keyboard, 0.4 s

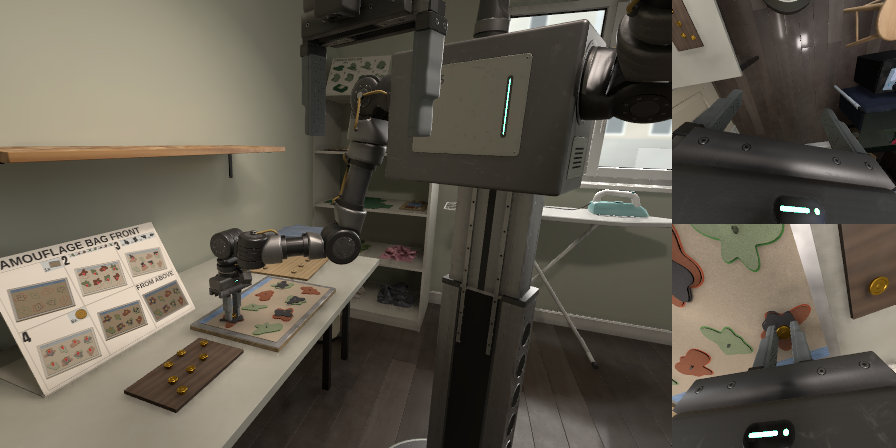R -281 485 914, 1 100 0, -53 0 -85, 19. L 22 -16 330, 0 100 0, 72 0 -70, 110. Base. Camera 524, 1 23 97, 100 -2 0

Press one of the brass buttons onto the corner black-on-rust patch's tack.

R> z11
